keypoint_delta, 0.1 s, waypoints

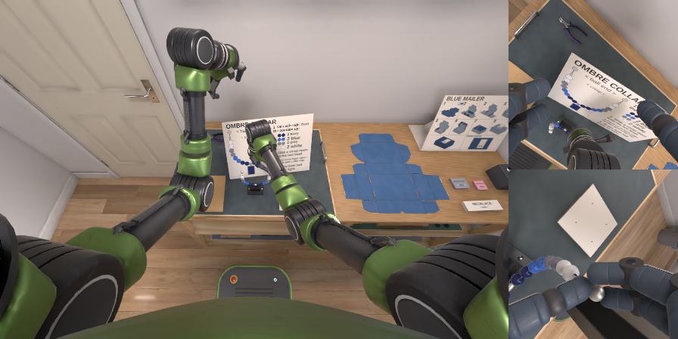R 74 788 436, 48 81 -34, 67 -59 -46, 0, tips 0 -10 129, 12 4 129, -12 11 131. L -89 441 564, -7 91 41, 82 -18 55, 72, tips 0 45 145, 12 -43 147, -12 -44 146. Base. Camera 1769, 0 87 50, 100 0 0

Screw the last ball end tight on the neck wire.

R512500510476503481475498469t500501500i500500500m500498499 L501500500495501497503498502t500500500i500500500m500500500 B500500500
